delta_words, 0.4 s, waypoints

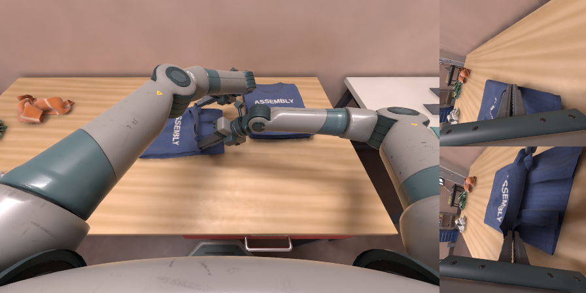R -69 576 407, -74 67 9, 67 73 11, 5. L -91 576 646, -72 63 27, 69 66 30, 3. Base. Head 0 55. Camera 1430, 0 82 57, 100 0 0

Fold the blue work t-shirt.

R right 19 up 2 away 1 tipright 1 open 2 L right 22 up 1 away 1 cw 1 tipright 3 close 3 E501500
